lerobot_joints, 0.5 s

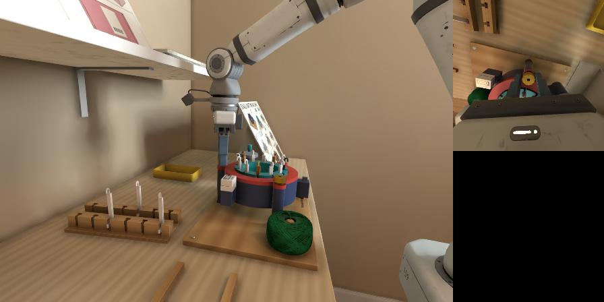R joints 7 23 97 0 60 148, 584 -62 908, 0 0 -100, 43 -90 0, 31. Torso joints 359. Base. Camera 362 482 1060, 36 -91 -22, -93 -37 3
{"j1.pos": 6.8, "j2.pos": 22.7, "j3.pos": 97.4, "j4.pos": 0.1, "j5.pos": 59.9, "j6.pos": 147.7, "grip.pos": 28, "t1.pos": 359.4, "forward.pos": 0.0, "left.pos": 0.0, "turn_left.pos": 0.0}

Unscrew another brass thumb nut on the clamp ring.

{"j1.pos": 6.8, "j2.pos": 22.7, "j3.pos": 97.3, "j4.pos": 0.1, "j5.pos": 60.1, "j6.pos": 143.9, "grip.pos": 0, "t1.pos": 359.4, "forward.pos": 0.0, "left.pos": 0.0, "turn_left.pos": 0.0}
